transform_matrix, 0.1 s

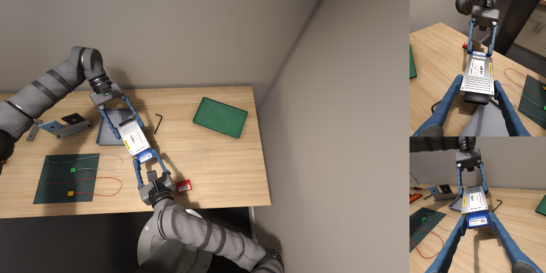R 424 62 909, 72 56 -41, 61 -79 0, 53. L 525 146 920, -60 -46 -65, -61 79 0, 74. Camera 294 -156 1550, 35 3 -94, 12 -99 1
right matrix: 0.331 0.610 0.720 0.424 0.249 -0.792 0.557 0.062 0.910 -0.005 -0.414 0.909; gripper: 0.053
left matrix: -0.519 -0.607 -0.601 0.525 -0.394 0.794 -0.462 0.146 0.758 -0.003 -0.652 0.920; gripper: 0.074

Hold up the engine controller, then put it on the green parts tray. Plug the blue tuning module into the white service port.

right matrix: 0.331 0.611 0.719 0.436 0.251 -0.792 0.557 0.070 0.910 -0.004 -0.415 0.911; gripper: 0.040
left matrix: -0.516 -0.608 -0.604 0.525 -0.391 0.794 -0.465 0.146 0.762 -0.004 -0.647 0.921; gripper: 0.060
